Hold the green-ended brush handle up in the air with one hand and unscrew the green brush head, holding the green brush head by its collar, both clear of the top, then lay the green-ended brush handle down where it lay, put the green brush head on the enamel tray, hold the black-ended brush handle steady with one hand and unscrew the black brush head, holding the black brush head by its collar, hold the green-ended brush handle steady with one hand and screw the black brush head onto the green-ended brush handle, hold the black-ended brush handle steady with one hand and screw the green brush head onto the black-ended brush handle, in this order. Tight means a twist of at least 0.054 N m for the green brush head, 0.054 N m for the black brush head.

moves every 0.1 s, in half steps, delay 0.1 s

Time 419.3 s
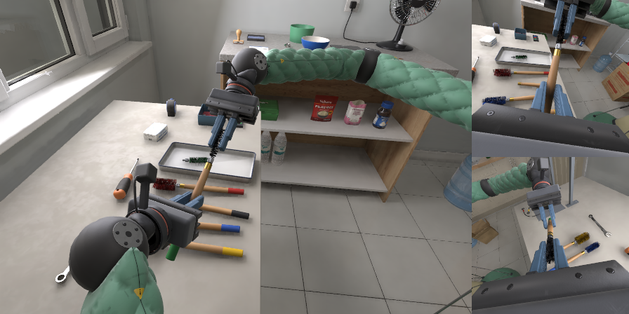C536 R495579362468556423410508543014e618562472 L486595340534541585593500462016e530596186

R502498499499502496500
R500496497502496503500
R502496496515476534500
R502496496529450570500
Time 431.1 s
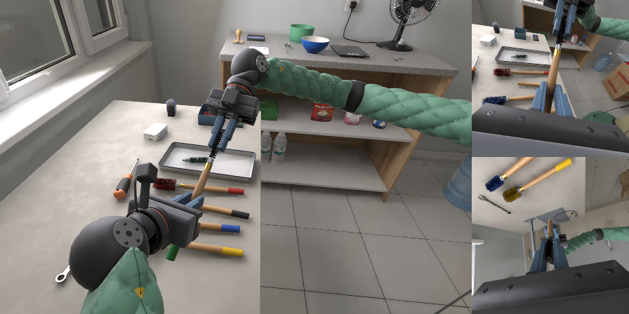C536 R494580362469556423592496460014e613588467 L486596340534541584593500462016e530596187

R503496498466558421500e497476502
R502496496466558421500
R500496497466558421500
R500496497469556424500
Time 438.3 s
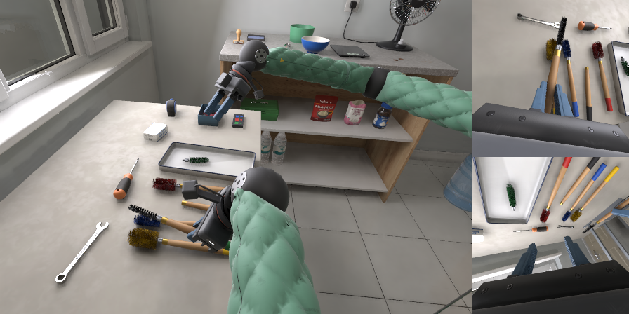C536 R486594421443570457546484413056e637580479 L485615333446581525531492595016e525559192

R446588528518536497500 L508558487486456491500
R447586526516534498500 L507578490490466493500
R453576524513530498500 L507586492494480495500e490546540
R460564520512526499500e455518479 L505580494e495544526
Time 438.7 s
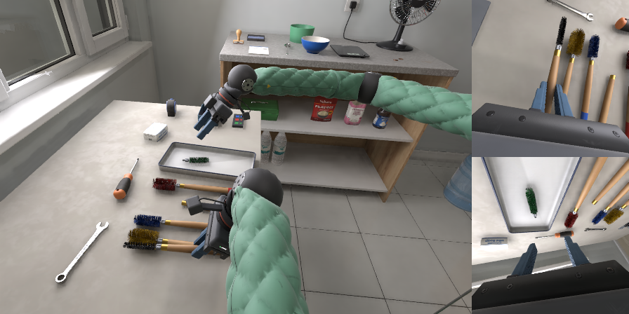C536 R474613427437575479524494403056e630584476 L486629331448585503503499600016e522563203

R471548514510520500500 L503560498
R481528511507514500500 L503540498500500500500
R491516504504510499500 L504524499
R496504501 L503512500
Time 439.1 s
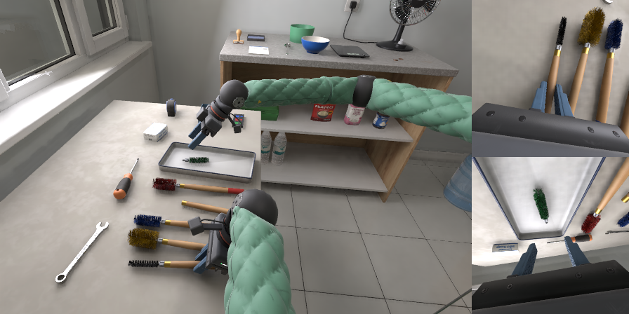C536 R468622431436577492512499401056e625586473 L486641330448586501502500600016e521569206

L502506499500500500521
hold
hold
hold
hold
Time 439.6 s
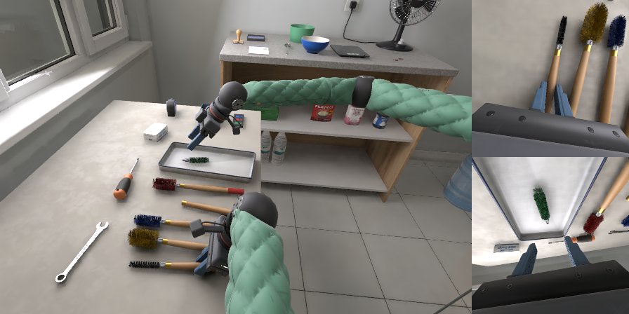C536 R468623431436577493510500401056e624586473 L486643331448585501502500600016e521571206

hold
L500496497
hold
R502496496
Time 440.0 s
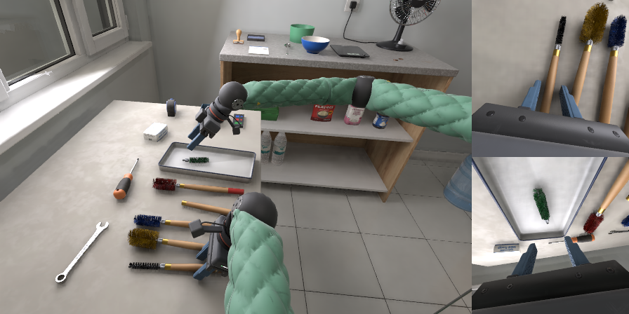C536 R468623431436577493510500401056e624586473 L486643330448586501502500600037e521571206

hold
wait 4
R502494499
hold
hold
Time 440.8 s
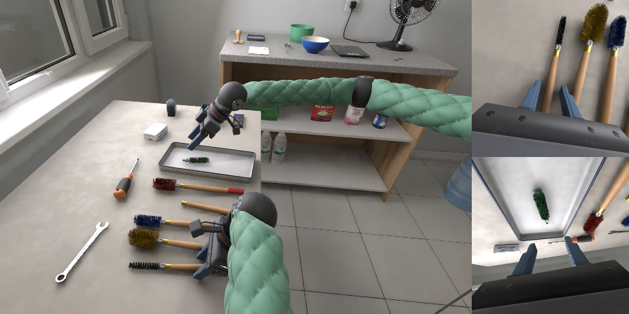C536 R468623431436577493510500401056e624586473 L486643330448586501502500600037e521571206

R502496499
hold
L502494499
L502480499
L502460499
Re488504494 L502440499e498474504
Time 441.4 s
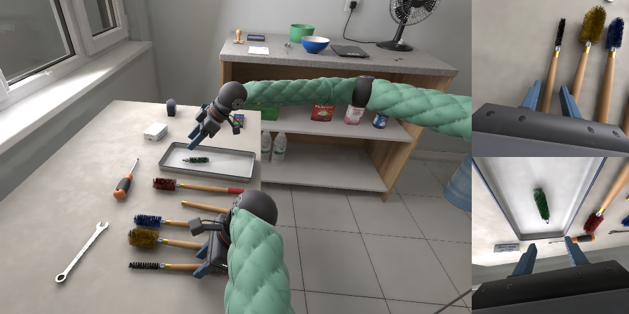C536 R468623431436577493510500401056e624586473 L486640331448586501502500600037e521570206

Re488504494 L503426500e498464507
L505416516501502502500e497460520
L510420537501506502500
L515438564500510503500
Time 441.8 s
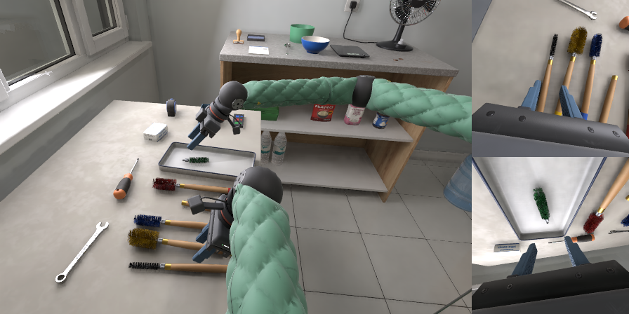C536 R468623431436577493510500401056e624586473 L487625333448585502503500600037e521562206

L516458583500512503500
L519480593500512503500
L520492595501512502500e493504592
L521498596502514503500
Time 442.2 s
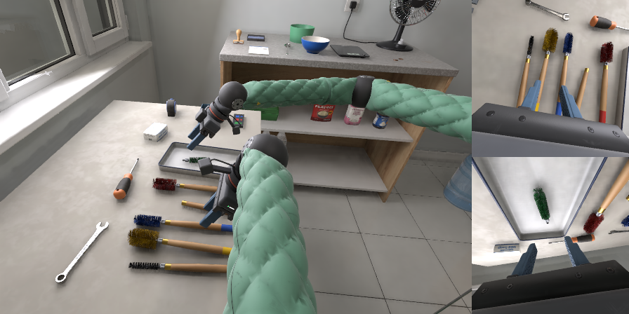C536 R468623431436577493510500401056e624586473 L490618351447584506511500599037e520558219

L520498587501514504500
L519498576501512504500
L515498561501510502500
R500496497 L509498543501506502500
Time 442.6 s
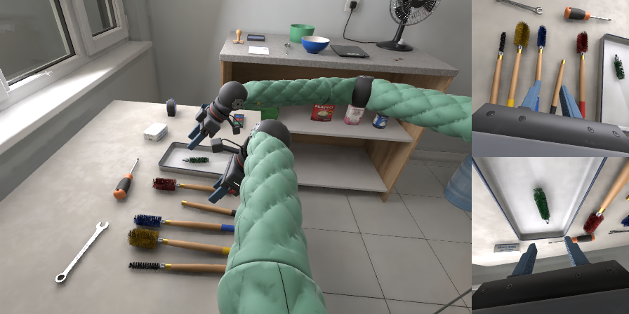C536 R468623431436577493510500401056e624586473 L493619368446583511520501598037e519558235

L506498528501504502500
L504498512
hold
L503496498
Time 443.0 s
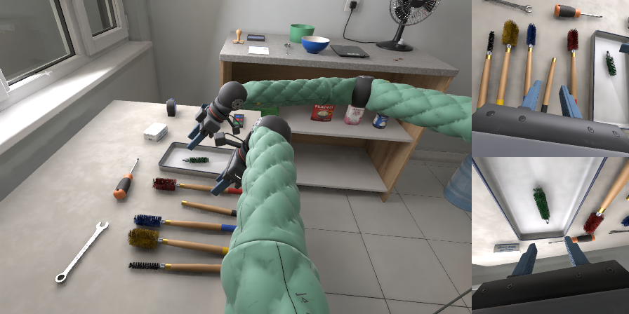C536 R468623431436577493510500401056e624586473 L494619374445583512522500598037e519559241

hold
R500498497500500500477 L500498500
R493508498 L492514503
R485522496 L484534505
R475538496 L476558508500502500500e500538520
